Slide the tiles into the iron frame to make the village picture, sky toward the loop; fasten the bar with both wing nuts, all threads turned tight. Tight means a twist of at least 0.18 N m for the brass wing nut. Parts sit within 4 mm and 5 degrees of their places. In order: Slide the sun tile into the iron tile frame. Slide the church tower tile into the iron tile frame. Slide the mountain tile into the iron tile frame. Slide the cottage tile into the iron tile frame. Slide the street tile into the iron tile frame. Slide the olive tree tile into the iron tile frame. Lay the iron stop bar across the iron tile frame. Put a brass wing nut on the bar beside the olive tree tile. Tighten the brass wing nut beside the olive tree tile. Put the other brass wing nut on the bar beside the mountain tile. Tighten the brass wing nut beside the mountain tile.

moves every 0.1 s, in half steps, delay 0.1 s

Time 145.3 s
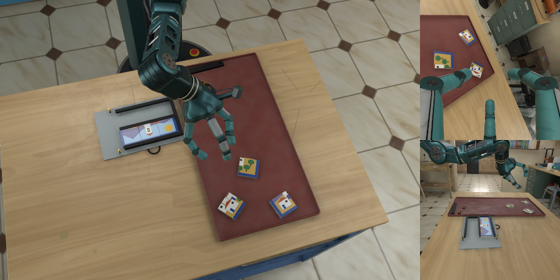C564 R523701346541566437437470428070t500456653i537522653m462522653e487673435

R595446461492494502500
R594446463492494500500
R590448464492496500500
R587450467492498502500
R581450471492498502500
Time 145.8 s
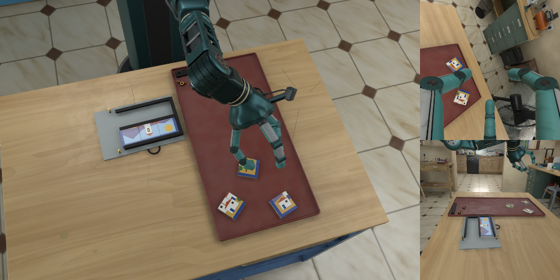C564 R549687335543562434441464428070t500456653i537522653m462522653e500658425

R576454474492496500500
R569458478492498500500
R550468485
R531480492498498501500
R514492496498498501500
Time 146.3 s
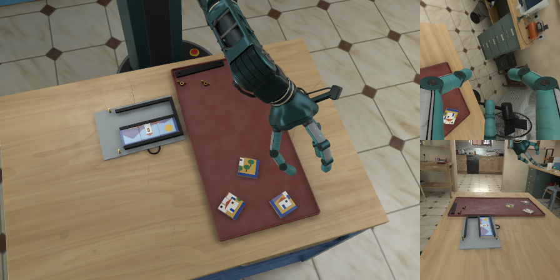C564 R566676329544558431443459429070t500456653i537522653m462522653e512641419

hold
hold
hold
R501502502
R501508502e499516502
R500518500e498524501
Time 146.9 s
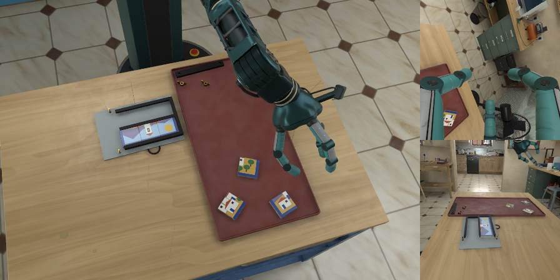C564 R567676329544558431443459429070t500456653i537522653m462522653e513639419

R500528500e500532500
R499536498e498538501
R500544500e498546501
R500552500e499550502
R500558500e499550502
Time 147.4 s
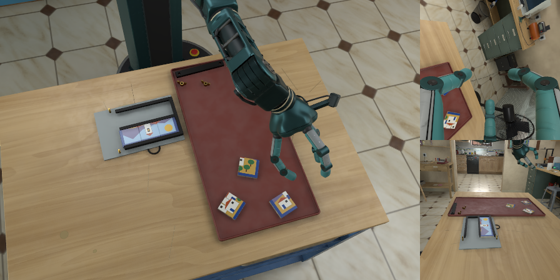C564 R567685329544558431443459429070t500456653i537522653m462522653e513649419

R500554500e500546500
R500550500e500546500
R500544500e500546500
R500544500e500546500
R500544500e500546500
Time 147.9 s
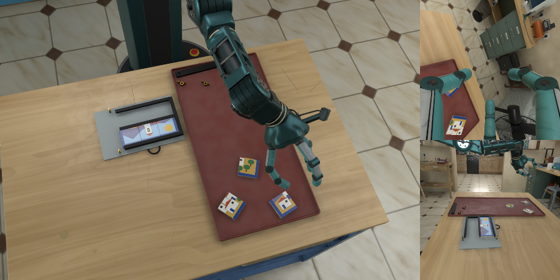C564 R567699329544558431443459429070t500456653i537522653m462522653e513662419

R500544500e500546500
R500546500e500546500
R500546500e500546500
R500544500e500546500
R500542500e500546500
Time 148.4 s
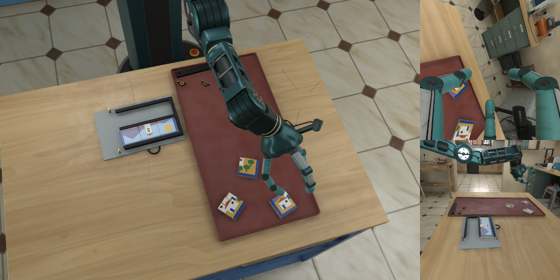C564 R567712329544558431443459429070t500456653i537522653m462522653e513674419

R500542500e500546500
R500544500e500544500
R500546500e500546500
R500544500e500546500
R500544500e500546500
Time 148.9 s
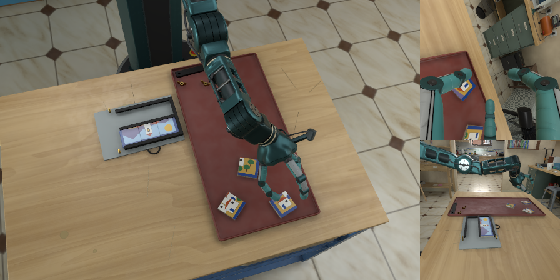C564 R567724329544558431443459429070t500456653i537522653m462522653e513687419

R500542500e500544500
R500538500e500544500
R500528500e500540500
R500518500e501524502
R500508500
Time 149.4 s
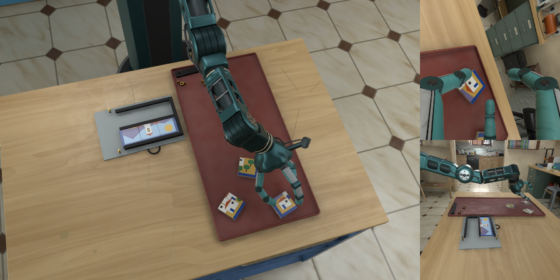C564 R567735329544558431443459429070t500456653i537522653m462522653e513699419

hold
hold
hold
hold
R499510498499502498500
R498518499
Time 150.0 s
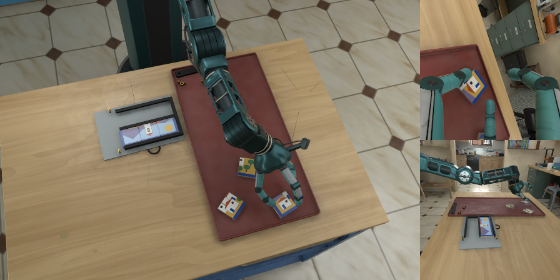C564 R567736329544558431443459429070t500456653i537522653m462522653e513699419

R498524499
R499526496
R499520498
R498512501
hold
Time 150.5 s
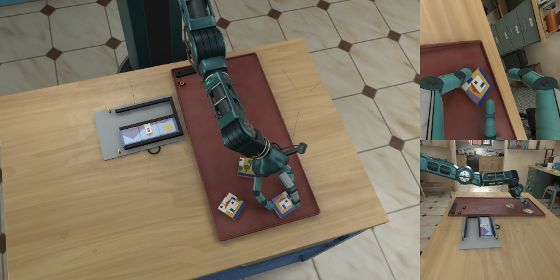C564 R567741328544557431442459430070t500456653i537522653m462522653e512699419

R500502500
hold
hold
R500502500t500504500i497499500m503499500
R500504500t500509500i493496500m507496500
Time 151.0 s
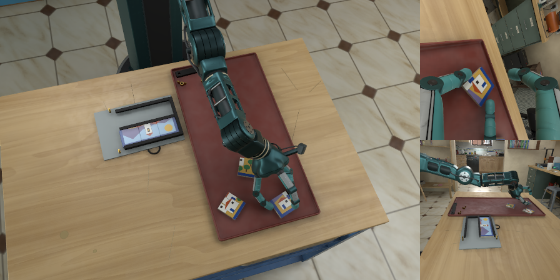C564 R567742328544557431442459430070t500456653i537522653m463522653e512700419

R500504500t500513500i489494500m510494500
R500504500t500512500i489494500m511494500
Rt500504499i496497499m505497499
Rt500511496i489494496m513492495
Rt500518493i482490491m522487490
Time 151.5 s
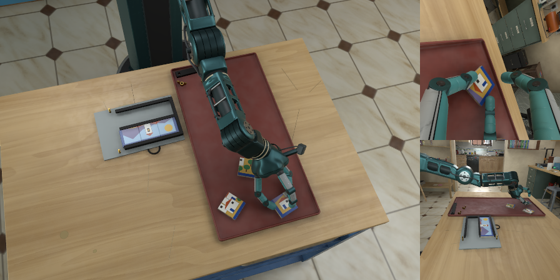C564 R567743328544557431442459430049t500467653i526515652m470517653e512699419

Rt500521492i481489490m525485488
Ri488493494
Ri496498499
Ri500500501
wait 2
R500496500
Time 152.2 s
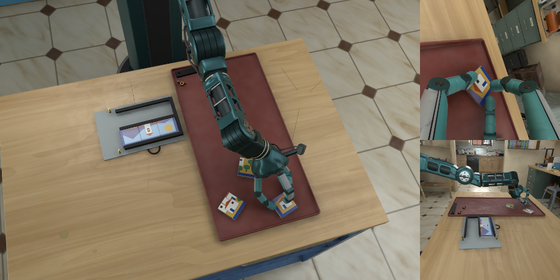C564 R567743328544557431442459430034t500467653i508504644m470517653e512699419

R500486500
R500472500
R500466500
R500470500
R500478500
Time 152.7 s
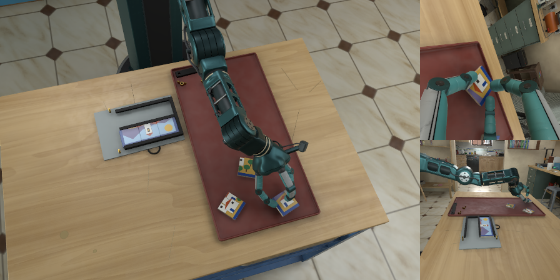C564 R567737328544557431442459430034t500467653i508504644m470517653e512700419

R500490500
hold
hold
R498496501500506500500
R494494502500512500500
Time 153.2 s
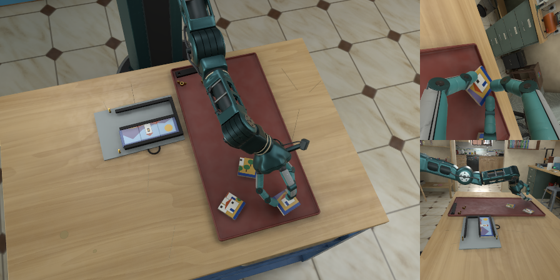C564 R567735328543557430442459430034t500467653i508504644m470517653e512700419

R490490509502520499500
R483484515502530499500
R478484526502540501500
R472488536502548501500
R467494542501558502500
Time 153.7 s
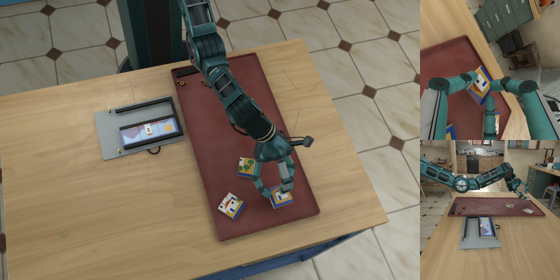C564 R562732332523559422425460448034t500467653i508504644m470517653e514712425

R463498547499566502500
R461502549499568502500
R459504550499570502500
R457502550499570502500
R458500552498568501500
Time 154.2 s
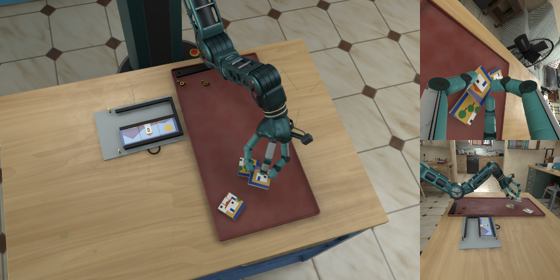C564 R549732346473559424409459501034t500467653i508504644m470517653e521726437

R456498553500568500500
R456496553500568500500
R457496550501568502500
R457498550499570502500
R457504550499568504500
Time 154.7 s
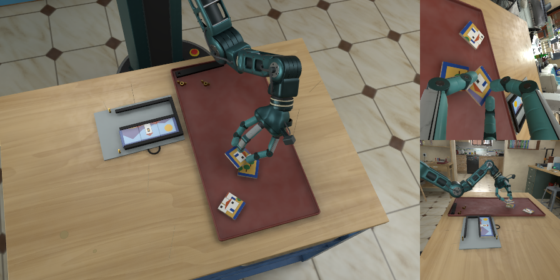C564 R536732361433559455427459555034t500467653i508504644m470517653e528726442

R457512548499566504500
R462522543501558502500
R466532536500548500500
R479534522500528500500
R492532510500512500500
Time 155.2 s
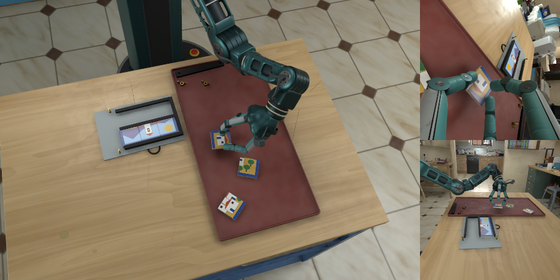C564 R525737374418558495466459585035t500467653i508504644m470517653e531722440

R499524502
R500512500
R500504500
R500502500
hold
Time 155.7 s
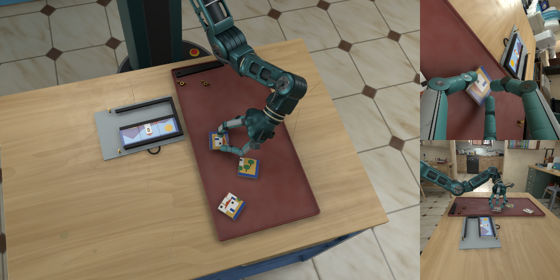C564 R525742374418558497468459585034t500467653i508504644m470517653e530724441

hold
Rt500520492
Rt500513495i507504504m518490493
Rt500500498i520511507m504498497
Rt500491500i527516508m494504500
Rt500490500i523513505m492505500
Rt500491501m491505501
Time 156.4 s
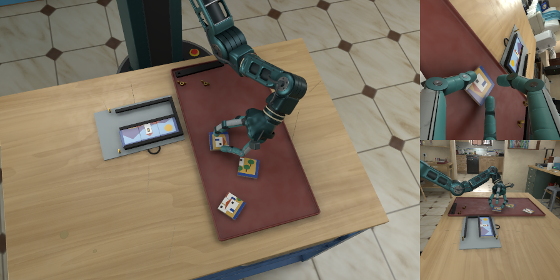C564 R525742374418558497468459585048t500464652i524514651m470517652e530724441

Rt500496500m496502500
Rt500499500
hold
Rt500501500
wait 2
R500492500
R500482500
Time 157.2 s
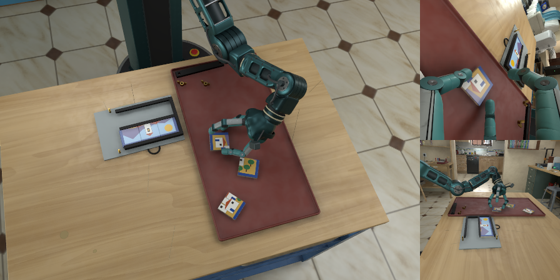C564 R525742374418558497468459585069t500457653i537521653m463522653e530724441

R500470500500496494500
R500462500502490485500
R498464499505478472500
R497472497508468461500
R495486495511464454500
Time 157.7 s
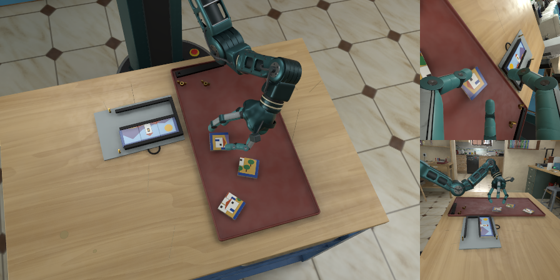C564 R525734374429570489451463579069t500457653i537521653m463522653e528723440

R495498495512462449500
R493504496512462449500
R491506498512462449500
R492506500512460449500
R494504500510460452500
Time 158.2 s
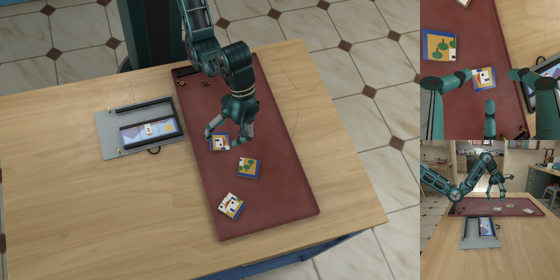C564 R525734373475594479415488551069t500457653i537521653m463522653e513727435

R494502500510460450500
R492500500511460448500
R490502503511460448500
R490506503511462448500
R493510504510464450500
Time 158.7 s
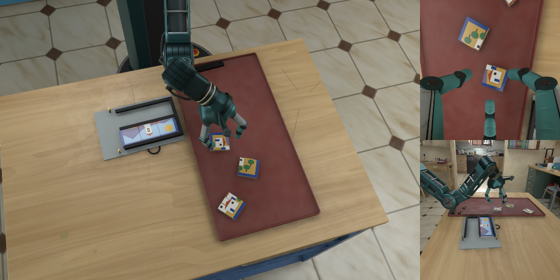C564 R525734373527596487405528516069t500457653i537521653m463522653e493729432

R495510503509466454500
R497508503506474466500
R498506501502484477500
R501502502501494489500
hold
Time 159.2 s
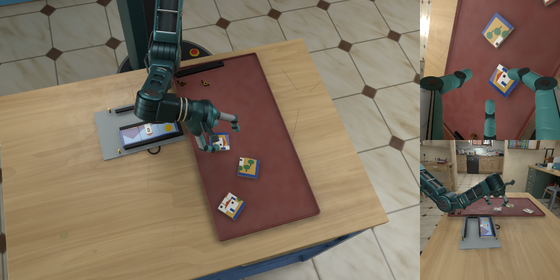C564 R524736374557582502418557497069t500457653i537521653m463522653e483728431

R500500500500500500500
hold
hold
R502508499
R503516497500498500500
R503526497
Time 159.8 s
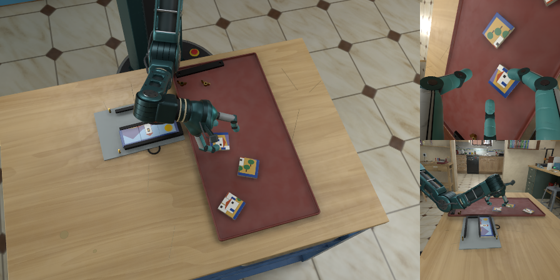C564 R524737374557582502418557497069t500457653i537521653m463522653e482728432

R503528495
R503524497
R502514499
hold
hold
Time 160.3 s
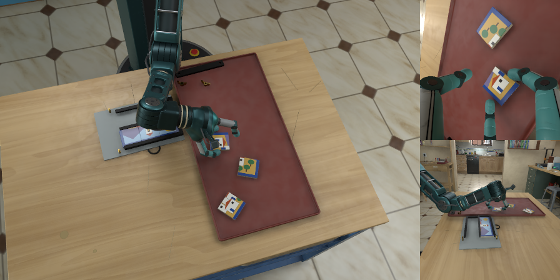C564 R525743374558582503418558496069t500457653i537521653m463522653e483729432

hold
R500502500t500506500i495497500m505497500
R500504500t500512500i490494500m510494500
R500504500t500512500i489494500m511494500
R500504500t500504500i496498500m504498500
Rt500504498i493496497m507496497
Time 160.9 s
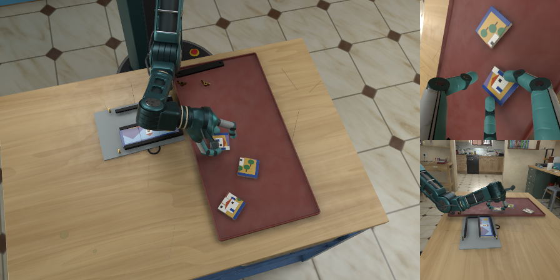C564 R525743373558582503418558496052t500468653i531518653m469518653e483730433

Rt500509496i485491494m515491494
Rt500516493i476486489m524486489
Rt500514495i475486489m525486489
Rt500507497
Rt500502500
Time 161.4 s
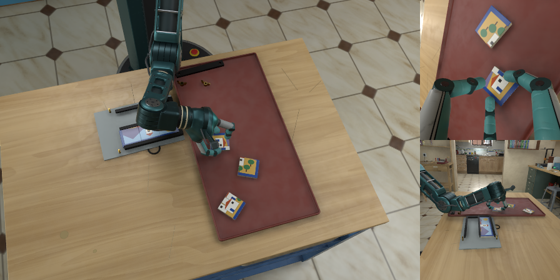C564 R525743374557582503418558496042t500484646i531518653m469518653e483730433

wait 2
R500496500
R500488500
R500474500
R500466500
R500470500
R500480500
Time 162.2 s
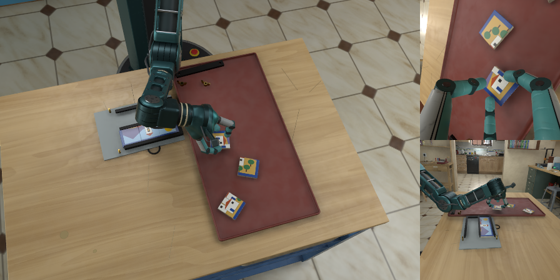C564 R525739374557582503418557496041t500484646i531518653m469518653e483728431

R500490500
hold
hold
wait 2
R498498501
R484494500502504499500
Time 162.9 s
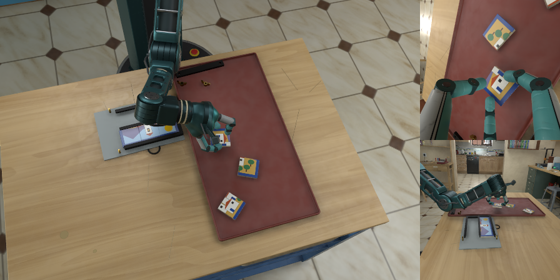C564 R525736374557582503418558496041t500484646i531518653m469518653e483727431

R465490499502508499500
R434484499502518501500
R405478500502528501500
R387476502502532501500
R379480505505536503500
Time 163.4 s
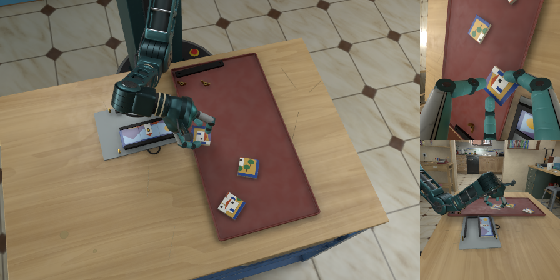C564 R508732373557582495419557511041t500484646i531518653m469518653e475728433

R379484505505538503500
R381488504504538501500
R382490508504538501500
R384492514504542501500
R393498519501548502500
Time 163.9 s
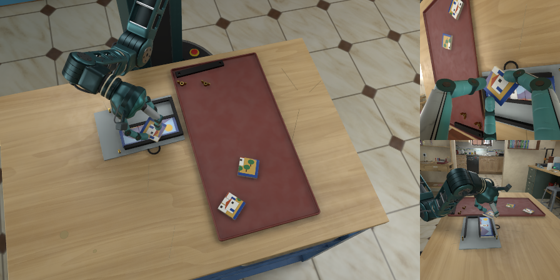C564 R475728374551583478428555541041t500484646i531518653m469518653e459730439

R405504525497552503500
R416512528495556503500
R425520530495558503500
R431526528495558503500
R438528524495552503500
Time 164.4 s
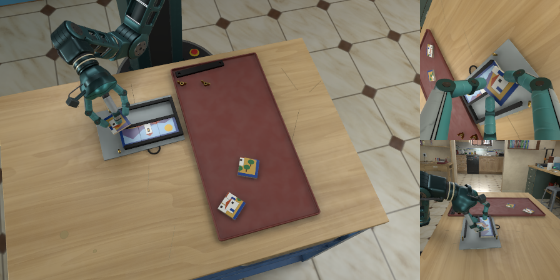C564 R450731381531583454457556571041t500484646i531518653m469518653e454739454

R456522520497538503500
R472514513499524502500
R487508505
R496504501500502500500
hold
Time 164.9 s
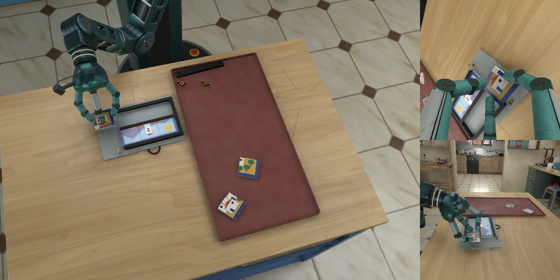C564 R440736384517582445475557578041t500484646i531518653m469518653e457746463

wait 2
R502508501
R501518502
R501526502502502499500
R501528502
R505522503500500500500
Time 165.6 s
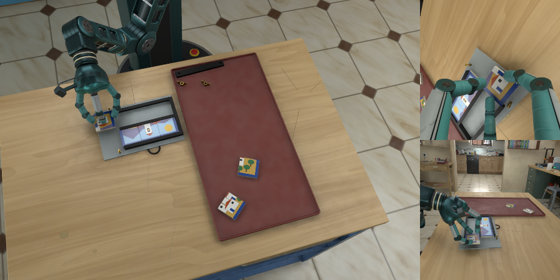C564 R440739385517582446475557578041t500484646i531518653m469518653e459747465

R509512504
R514506505
R516502504
R520500505
R522498507
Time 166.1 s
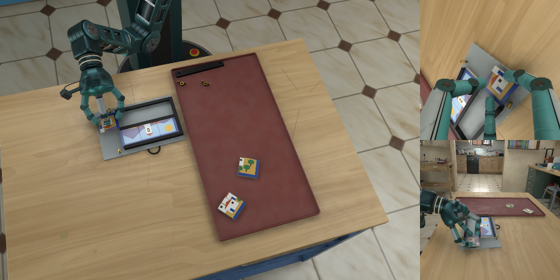C564 R443743386517582446475557578041t500484646i531518653m469518653e462749467

R518498506
R511498503
R505498503
hold
hold
